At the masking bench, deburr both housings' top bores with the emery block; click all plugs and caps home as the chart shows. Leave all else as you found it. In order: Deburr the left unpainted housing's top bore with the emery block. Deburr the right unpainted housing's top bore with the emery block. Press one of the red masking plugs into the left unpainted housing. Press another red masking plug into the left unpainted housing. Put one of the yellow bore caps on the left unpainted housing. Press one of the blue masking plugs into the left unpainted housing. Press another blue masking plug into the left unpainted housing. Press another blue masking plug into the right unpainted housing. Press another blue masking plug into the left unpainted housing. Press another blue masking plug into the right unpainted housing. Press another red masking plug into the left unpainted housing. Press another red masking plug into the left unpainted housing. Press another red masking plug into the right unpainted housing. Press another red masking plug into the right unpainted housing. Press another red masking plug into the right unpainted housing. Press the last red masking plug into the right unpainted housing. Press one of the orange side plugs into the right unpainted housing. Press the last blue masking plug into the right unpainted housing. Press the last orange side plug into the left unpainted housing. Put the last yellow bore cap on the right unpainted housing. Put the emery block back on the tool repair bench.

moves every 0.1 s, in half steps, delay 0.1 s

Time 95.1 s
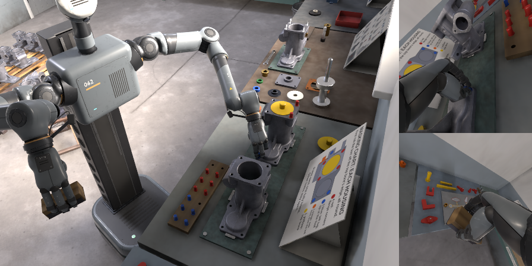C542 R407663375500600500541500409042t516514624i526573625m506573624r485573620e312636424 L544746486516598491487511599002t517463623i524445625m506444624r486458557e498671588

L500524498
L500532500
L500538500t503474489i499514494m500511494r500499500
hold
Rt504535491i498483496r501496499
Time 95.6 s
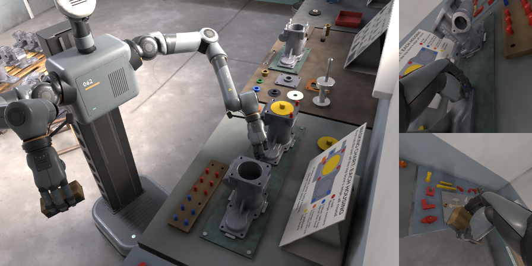C542 R407663375500600500541500409042t516514624i526573625m506573624r485573620e312636423 L544747486517598491487512598001t516463623i524446625m506444624r486457557e498672588

L502520498
L502506498
L502496498
L500490498
L500490498
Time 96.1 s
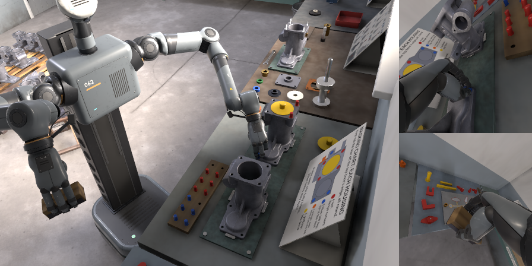C542 R408663375500600500541500409042t516515624i526573625m506573624r485573620e312636424 L544746486515599492487510599002t516463623i524446625m506443624r486457557e498671589

R500498500 L500490498
hold
hold
L500496498t503480493i499511496m500509496
L500500498t501493498i500504499m500503499
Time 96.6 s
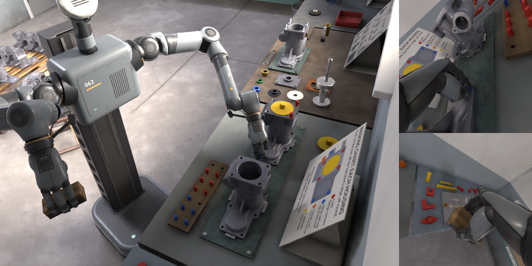C542 R408663375500600500541500409042t516515624i526573625m506573624r485573620e312637423 L544746486515598492487510599002t516463623i524446625m506443624r486457557e498671589

L500500498t500501500i500499500m500499500
L500498498t500499500i500500499m500500499
L500482500t500500499m500499500
L498462498i500499500m500499500
L487438492500494500500t500503499i500496500m500496500
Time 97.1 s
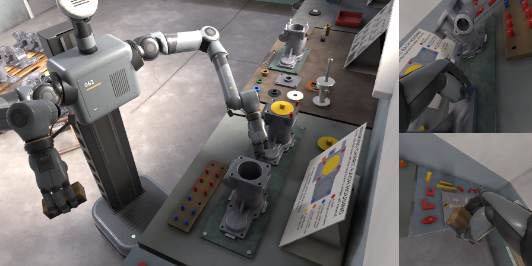C542 R408663375500600500541500409042t516515624i526573625m506573624r485573620e312637423 L544742485516598491487511599005t516465623i524445625m506442624r486457557e498669589

L475424483500486502500t500507500i501490500m500492500r500502504
L460418472499480504500m500495500r500503506
L451420465497478504500m500497500r500502507e502482498
L445424457497476504500t501501500r500501505
L439428452497474504500r500500504
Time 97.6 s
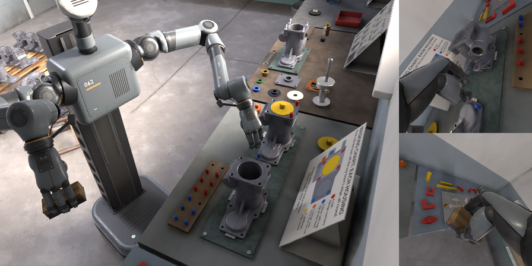C542 R408663375500600500541500409042t516515624i526573625m506573624r485573620e312637423 L534721477515599493469512594020t516471623i525435625m506435624r487460564e498664590

L434436447499474504500
L431446441499474506500
R500500500 L426462436497472506500
L423478433497472504500
L418496434499472504500
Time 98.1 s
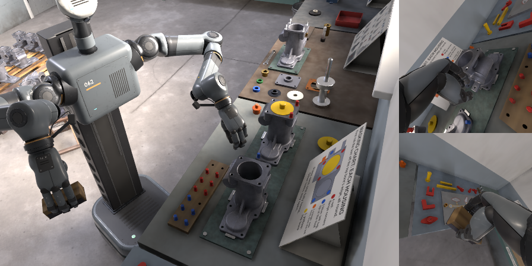C542 R408663375500600500541500409042t516515624i526573625m506573624r485573620e312637423 L514709461512599494446512583020t517471623i525435625m506435624r487460566e503675575

L418510436499472504500e506550397
L417524440499472504500e498546398
L419532445497472504500
L417542451497474504500
L419548455499474504500
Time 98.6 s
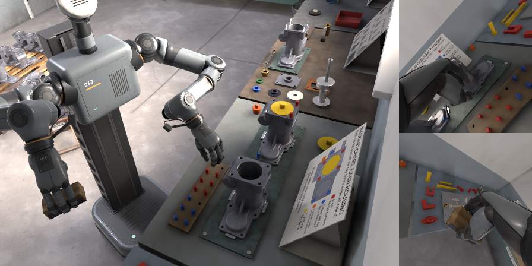C542 R408663375500600500541500409042t516515624i526573625m506573624r485573620e312637423 L492716445510599495425511566020t517471623i525435625m506435624r487460566e501688548

L424556460500476502500
L427566464498476502500
L440576473497478504500e460536450
L457580482499482504500
L477570490500488502500
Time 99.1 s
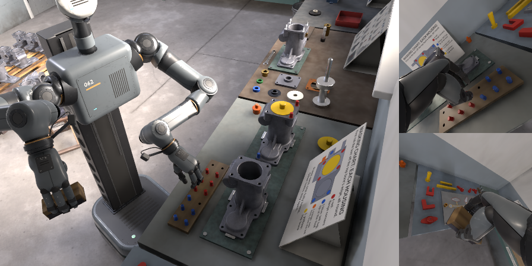C542 R408663375500600500541500409042t516515624i526573625m506573624r485573620e312637423 L475734437508600496413509548020t517471623i525435625m506435624r487460566e490699531

L492550497
L500526502498498500500
L500508502
hold
hold
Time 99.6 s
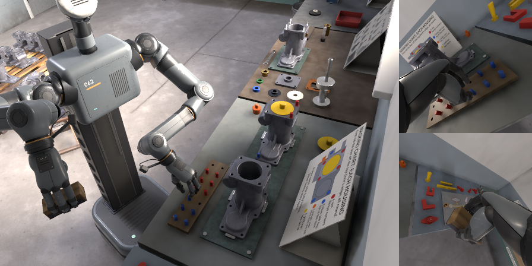C542 R408663375500600500541500409042t516515624i526573625m506573624r485573620e312637423 L474741436508600496411509545020t517471623i525435625m506435624r487460566e488702531

L502514500
L504530503t500498500i500502500m500502500
L504532503t500496500i500505500m500504500
L502526502m500505500
L500514500t500497500i500505500m500505500
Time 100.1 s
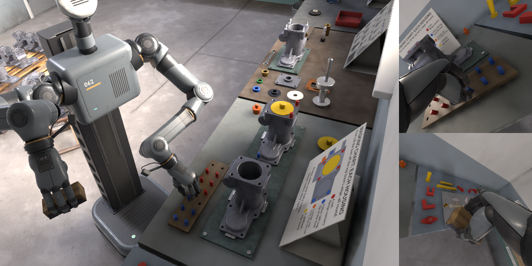C542 R408663375500600500541500409042t516515624i526573625m506573624r485573620e312637423 L475747436508600496411509545013t517468623i525439625m506438624r487460566e487704532

Lt500497500i500505500m500505500
Lt500497500i500505500m500505500
Lt500497500i500505500m500505500
L500496502t500501500i499506500m500503500
L500482500t500493498i500504498m500503498r500500499e507490495
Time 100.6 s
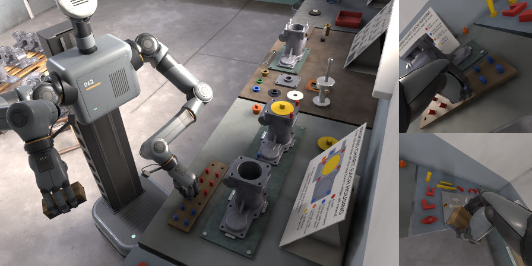C542 R408663375500600500541500409042t516515624i526573625m506573624r485573620e312637423 L475747436508600496411509545006t517467624i524445625m506445625r487460566e487704532

L504464503t501484494i500506496m500506496r500500497
L513450519500498500500t502483494i500505497
L525448539502494500500t502486496i500505498m500505498r500500497
L542454560500492500500m500506497r500500497
L554462573500490500500i499507498r500500497e532482571
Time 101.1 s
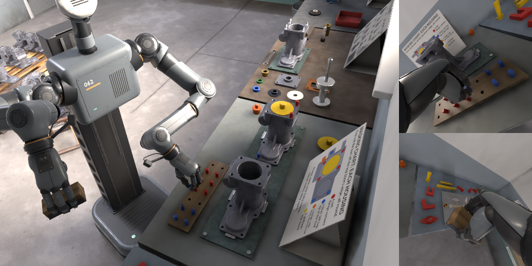C542 R408663375500600500541500409042t516515624i526573625m506573624r485573620e312637423 L480736444508600496410509542003t517464623i524444624m506444624r487459562e492701538

L563470578500490500500t501488496r500500497e530478579
L567476577500490500500e524478582
L574484572502488500500t501489496r500499497e518476580
L580488565502488500500e515470576
L586496552500488500500i500506497e510470567
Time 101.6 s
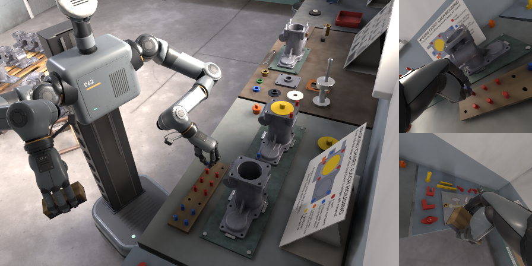C542 R408663375500600500541500409042t516515624i526573625m506573624r485573620e312636423 L499730464508600497406509533003t517464623i524445625m506445624r487459558e498694560

R498500502 L594502543500488500500r500499499e508472556
L600506532500488498500i500505498m500505498e507474540
R500498500 L602510522500488498500e506478525
L603512517500488500500
L603512515500488500500
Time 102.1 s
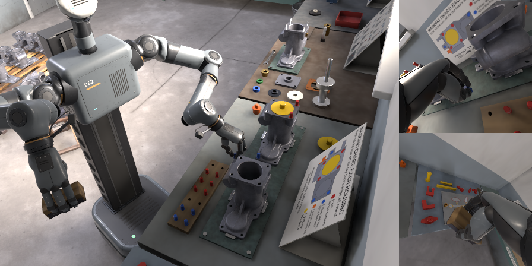C542 R408663375500600500541500409042t516515624i526573625m506573624r485573620e312636423 L525732472509600498403509522003t517464623i524444624m506444624r486458557e500688570

L603512515500488500500
L603512515498490498500
L601512512498490498500
L598510510500492498500e507490485
R500500500 L580510506e507490485
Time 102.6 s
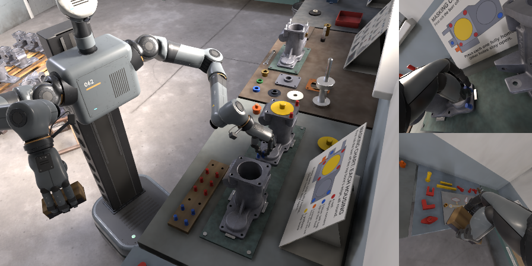C542 R408663375500600500541500409042t516515624i526573625m506573624r485573620e312636423 L551735476509600498401509513003t517464623i524444624m506444624r486458557e501686569

L560514507498498498500
L530524503
L510530502
L500522500500500500500
hold
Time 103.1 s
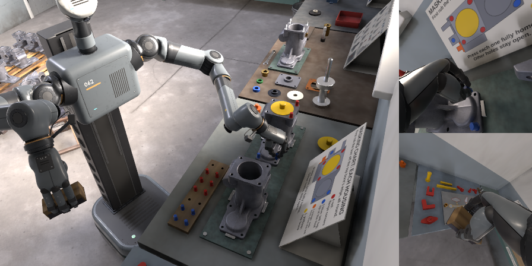C542 R408663375500600500541500409042t516515624i526573625m506573624r485573620e312636423 L562740477509600498401509512003t517464623i524444624m506444624r486458557e501686566

hold
Rt503535490i498482495r501497500
L498500500502500500500t501487495i499508497m500507496
L496502499510500500500t502479492i499512495m500511494
L494504497516500499500t503478491m500512494
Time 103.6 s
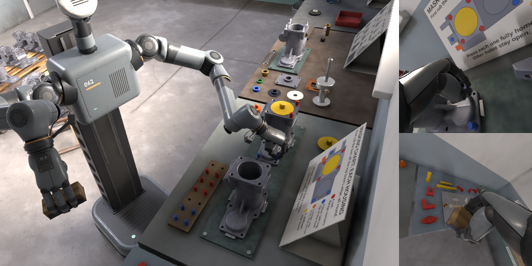C542 R408663375500600500541500409042t516515624i526573625m506573624r485574621e312636423 L561741477509600501401509512002t517464623i524445624m506445624r486458557e501687565

Rr501495499 L495508495513500498500t503477491i499512495
L495510495
L498512500502500500500
L502510502
L504510503
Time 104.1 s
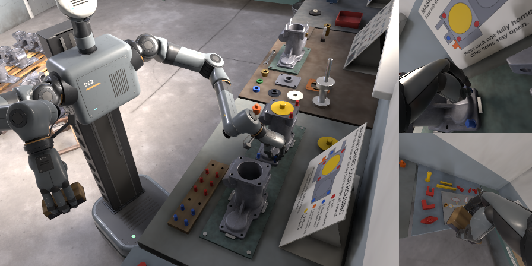C542 R408663375500600500541500409042t516515624i526573625m506573624r485573621e312636423 L561743476510599507401509513002t517463623i524445624m506445624r486458557e501688562

L502512502
L500514500
L500516500
hold
hold
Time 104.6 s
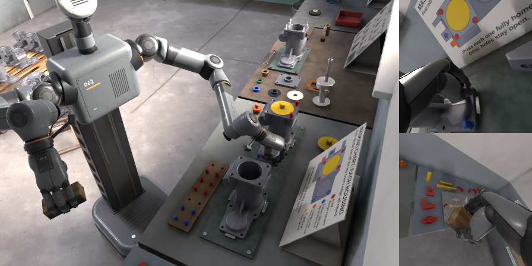C542 R408663375500600500541500409042t516515624i526573625m506573624r485573621e312636423 L561746476510599507401509513002t517463623i524445624m506445624r487458557e500689561

hold
L500514500
L500524500
L498530500
L500536502
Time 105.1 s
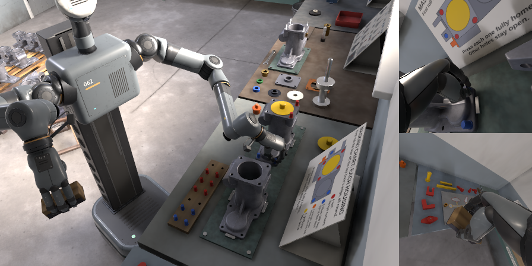C542 R407663375500600500541500409042t516515624i526573625m506573624r485573621e312636423 L561747476511599507401510513001t517463623i524445624m506445624r486458557e500690561

L500536502
R507502497 L500532500
L500520500
L500506500e503492505
L500496500
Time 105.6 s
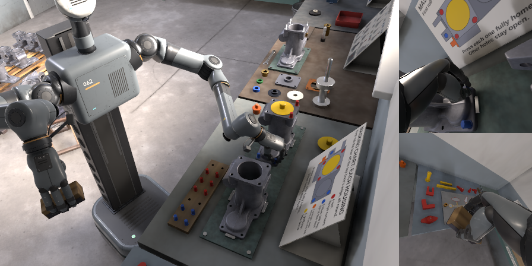C542 R407663375500600500541500409042t516515624i526573625m506573624r485573621e312636424 L561747476511599507401510513001t517463623i524446624m506444624r486458557e500690561

L500490500
L500488500
hold
R500498502 L500490500
hold
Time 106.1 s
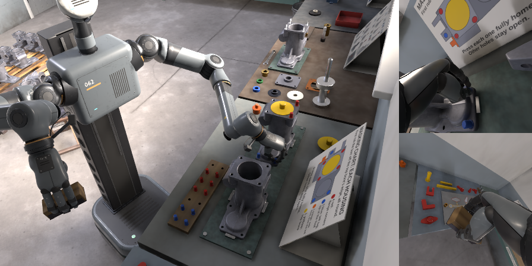C542 R408663375500600500541500409042t516515624i526573625m506573624r485573621e312636423 L561746476509599507401508513002t517463623i524445624m506444624r486458557e501689561

hold
L498496500t502483493i499509496m500509495
L498500500t501494498i500503499m500503499
Lt500501500i500499500m500499500
L498498500
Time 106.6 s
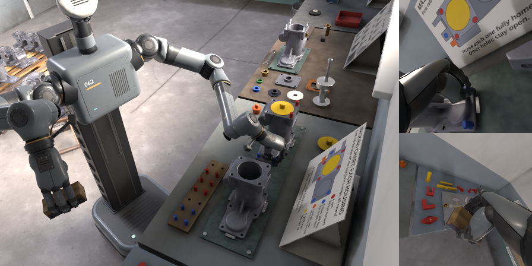C542 R408663375500600500541500409042t516515624i526573625m506573624r485573621e312637423 L561746476510599507401509513004t517464623i524444624m506443625r486458557e501689561

L498480500i500499500m500499500
L496460501t500501500i500499500m500499500
L475448506500502500500t500505500i500495500m500495499
L447450511502506500500t500506500i501493500m500493499r500501505
L420462514502508500500i501494500m500494500r500502506
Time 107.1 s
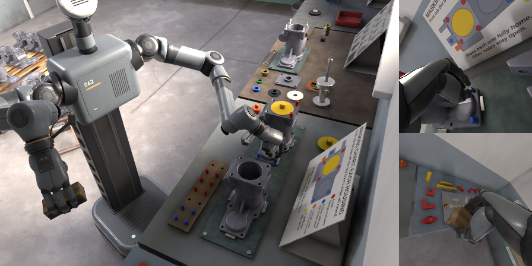C542 R408663375500600500541500409042t516515624i526573625m506573624r485573621e312637423 L555736477510599507402509515014t517469623i525439624m506438624r487458558e502686566

L400476514502508500500i500496500r500502506e497490538
L388490510502508500500r500501505e495496530
L387496504502508500500t500501501e493506517
L387502494504510501500r500500502e494516501
L389504484504510503500e495524483
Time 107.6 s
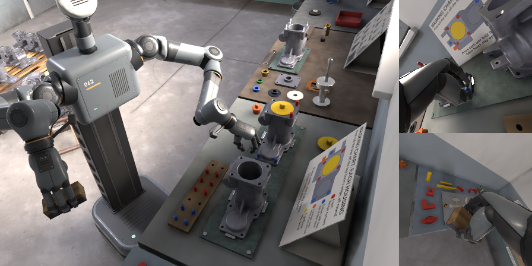C542 R408663375500600500541500409042t516515624i526573625m506573624r485573621e312637423 L527733478512599507403510523020t517471624i525435624m506435625r487460566e500686572

L392504468504510503500r500500501e495530462
L397502453502510500500e494534442
L405502438502512500500
L414502427502512500500
R498498500 L424504417502510500500
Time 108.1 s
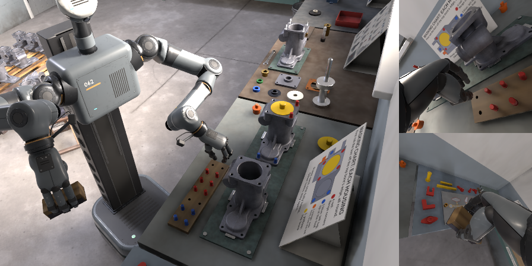C542 R408663375500600500541500409042t516515624i526573625m506573624r485573621e312637423 L500733465512599508406509533020t517472624i525435624m506435625r487460567e498695556

L433506411502510500500e482516399
R500498500 L442506406502510500500e480506399
L448508403502510500500e473502404
L451512400500510500500e466500405
L455512400500510500500e461494410
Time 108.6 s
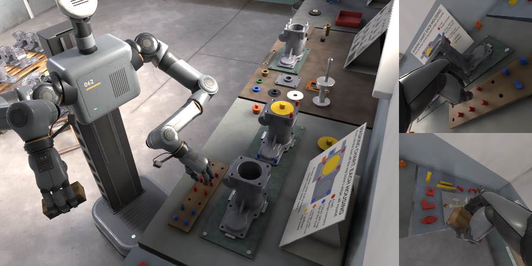C542 R408663375500600500541500409042t516515624i526573625m506573624r485573621e312637423 L485736439513599509409508541020t517472624i525435624m506435625r487460567e491697529

L460514405500510500500e460492418
L470514419e461490432
L481520448498504500500
L492522474
L499516492
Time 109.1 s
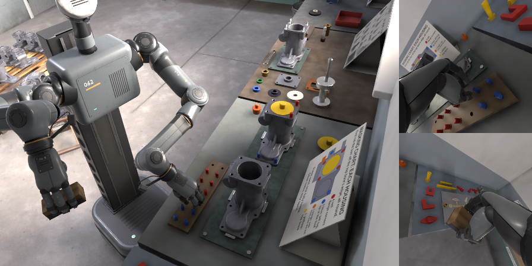C542 R408663375500600500541500409042t516515624i526573625m506573624r485573621e312637423 L478740421514599509412508546020t517472624i525435624m506435625r487460567e482696513

hold
hold
hold
hold
hold
L504516503
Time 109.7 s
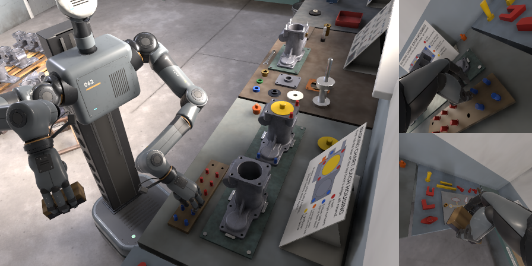C542 R408663375500600500541500409042t516515624i526573625m506573624r485573621e312637423 L478741420514599508412509546020t517472624i525435624m506435625r487460567e482696513

L504530501t500496500i500502500m500503500
L502532500t500494500i500504500m500505500
L500524500t500494500i500504500m500505500
L500514500t500495500i500505500m500505500
L498504500t500495500i500505500m500505500
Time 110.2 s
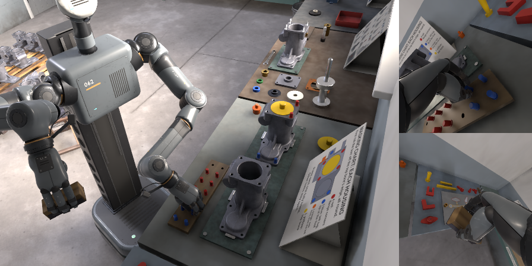C542 R408663375500600500541500409042t516515624i526573625m506573624r485573621e312637423 L478748421514599508412509546010t517466624i525439625m506440625r487460567e481698514

Lt500495500i500505500m500505500
Lt500498499i500501499m500501499
L502500502t501489496i500505498m500505497r500500499
Lt503479491i499509496m500509495r500500497
L500492500t503477490i499511496m500510495
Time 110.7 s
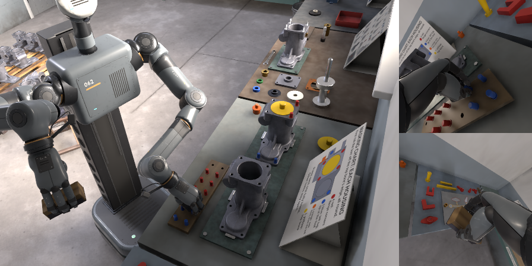C542 R408663375500600500541500409042t516515624i526573625m506573624r485573621e312637423 L478748421514599508412509546003t517462623i525442624m506443624r487460565e481698514

L500476500t502481493i499510497m500509496r500500497
L505468497500506500500t502485494i499509497m500508496r500500497
L514472492500514500500t502486495r500500497
Rt504535491i498482496r501495499 L521476487500522500500t502487495i499508497m500507497r500500497
L526476482500528500500r500500497e530474514
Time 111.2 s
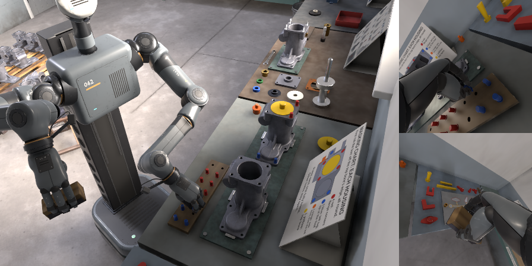C542 R408663375500600500541500409042t516515624i526573625m506573624r485573621e312637423 L481741419515599507417509554003t517462623i524442624m506443624r487460561e484695515

L530476483500534500500i499507497m500506497
L530478483500536500500t501487496r500499498
L529482485498536500500t501488496
L529484485498536500500
L531488485500536502500i500506498r500499499
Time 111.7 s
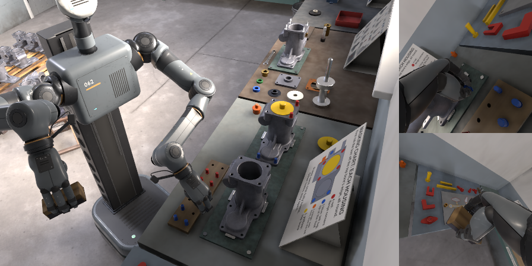C542 R408663375500600500541500409042t516515624i526573625m506573624r485573621e312637423 L488736414517599502436509576003t516462623i524442624m506443624r487459558e490690519

L533492484500536502500
L533498484498534500500m500505498r500499499
L533500484498534500500r500499499e517478509
L534500482500536502500
L536500480500536502500
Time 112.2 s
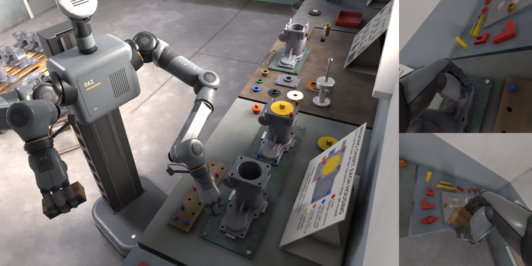C542 R408663375500600500541500409042t516515624i526573625m506573624r485573621e312637423 L498735409516599497468508594003t516462623i524442624m506443624r486457556e496684523

L536502482498532500500
L531506485498524500500
L522514490498516500500
L509526496
L502528500
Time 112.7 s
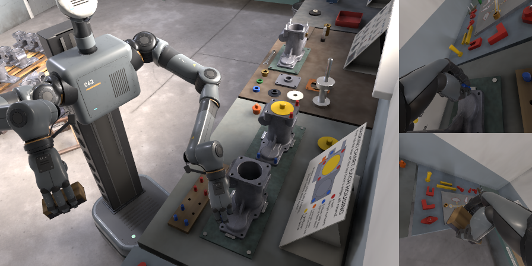C542 R408663375500600500541500409042t516515624i526573625m506573624r485573621e312637423 L504738405515599493487509599002t516461623i524442624m506443624r486457556e496682522

L500516502
hold
hold
L498498500
hold
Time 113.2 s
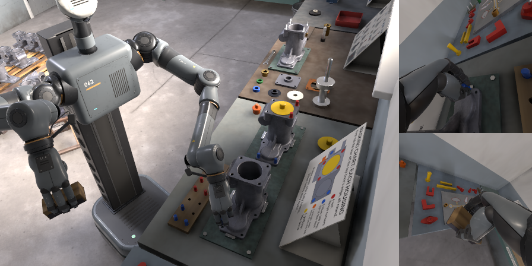C542 R408663375500600500541500409042t516515624i526573625m506573624r485573621e312637423 L504741405515599493487509599002t516461623i524442624m506443624r486457556e496683522

hold
hold
L498500500
Lt502490497m500506497
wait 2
L500484500
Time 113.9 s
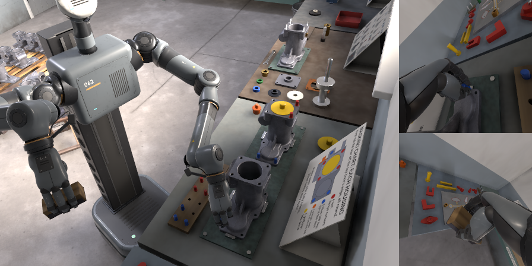C542 R408663375500600500541500409042t516515624i526573625m506573624r485573621e312637423 L504741405515599493487509599002t517461623i524442624m506444624r486457556e496683522

L498472502
L484476509
L468492521
L447504533500496502500e507512528
L429510544500492502500e504524533
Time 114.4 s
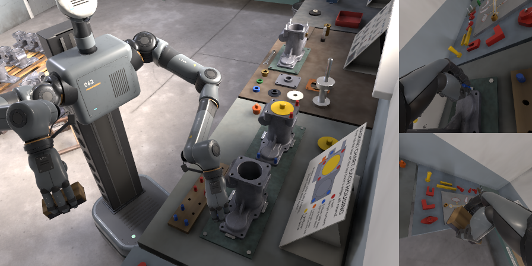C542 R408663375500600500541500409042t516515624i526573625m506573624r485573621e312637423 L500737407515599492487510599002t517461623i525442624m506444624r486457556e497682524

L422514549498488502500e502528535
L424516549498488502500e499530530
L437514544e496526524
L452514532
L474520518
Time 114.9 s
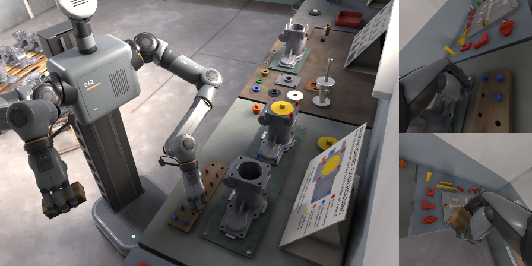C542 R408663375500600500541500409042t516515624i526573625m506573624r485573621e312637423 L480740420514599492479511597001t517461623i524442624m506444624r486457556e497690534

L491528506
L498520500
hold
hold
L502500502
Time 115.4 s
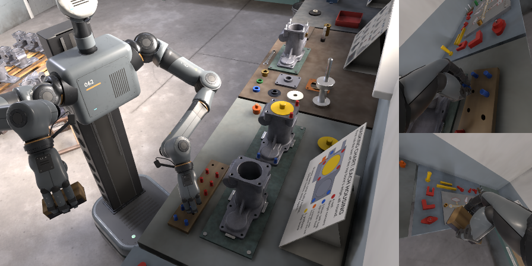C542 R408663375500600500541500409042t516515624i526573625m506573624r485573621e312637423 L478744421514599492479511597002t517461623i525442624m506444624r486457556e496692534

hold
hold
Rt503534491i498481495m501490497r501495499 L502500500
hold
L502500502
hold
